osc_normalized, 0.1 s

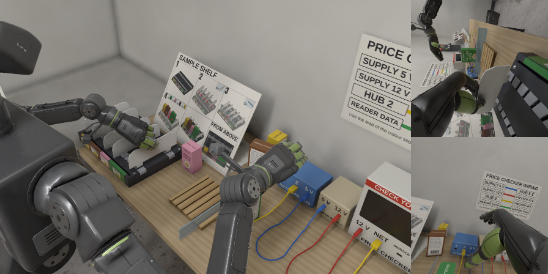R 482 -369 262, 64 26 -73, 76 -35 54, 96, tips 15 -12 123, 21 106 124, 4 106 125, -13 107 122, -28 104 102. L 473 67 112, 70 -19 -69, 22 97 -4, 0, tips 15 -40 124, 24 -54 125, 6 -53 125, -10 -42 56, -22 -42 51. Base. Camera -190 -676 887, 63 49 -61, 62 -79 0

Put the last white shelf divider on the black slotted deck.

[0.000, 0.000, 0.000, 0.000, 0.000, 0.000, -1.00, 0.000, 0.000, 0.000, 0.000, 0.000, 0.000, 0.000, 0.000, 0.000, 0.000, 0.000, 0.000, 0.000, 0.000, 0.000, 0.000, 0.003, -0.005, 0.008, -0.009, -0.014, 1.00, 0.000, 0.000, 0.000, 0.000, 0.000, 0.000, 0.000, 0.000, 0.000, 0.000, 0.000, 0.000, 0.000, 0.000, 0.000, 0.000, 0.000, 0.000]
